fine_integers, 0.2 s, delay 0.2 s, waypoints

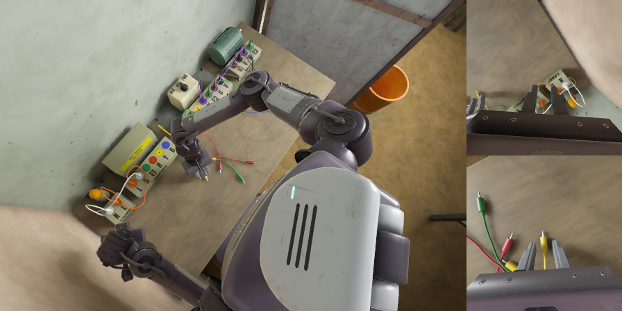R 353 -62 849, -32 11 -94, 35 94 -1, 30. L 386 249 1050, 21 0 -98, 68 71 15, 24. Base. Camera 173 60 1939, 11 -23 -97, -80 -59 5
35315,-6211,84916,-4989,-27486,-770,3007,38634,24931,105011,11145,27289,1216,2368,0,0,0

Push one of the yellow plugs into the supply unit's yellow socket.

35198,-6141,83984,-4989,-27508,-790,7,38618,24878,105031,11122,27266,1267,2368,-1,-62,-2
